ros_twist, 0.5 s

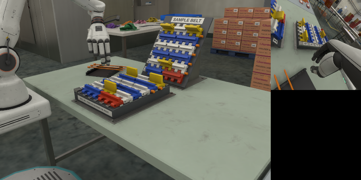R 537 -39 98, 0 -2 -100, -58 -81 2, 21, tips 21 45 177, 34 87 178, 9 88 178, -14 57 94, -30 55 85. Base. Camera -164 -1003 402, 64 68 -37, 72 -69 -3

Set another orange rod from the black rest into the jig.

twist: {linear: {x: 0.055, y: 0.133, z: -0.018}, angular: {x: -0.01, y: -0.01, z: -0.73}}
gripper: {position: 0.021}
thumb: {thumb_x: 0.000, thumb_y: 0.000, thumb_z: 0.000}
index: {index_x: 0.000, index_y: 0.000, index_z: 0.000}
middle: {middle_x: 0.000, middle_y: 0.000, middle_z: 0.000}
ring: {ring_x: 0.000, ring_y: 0.000, ring_z: 0.000}
little: {little_x: 0.000, little_y: 0.000, little_z: 0.000}
cmd_vel: {linear: {x: 0.000, y: 0.000}, angular: {z: 0.000}}
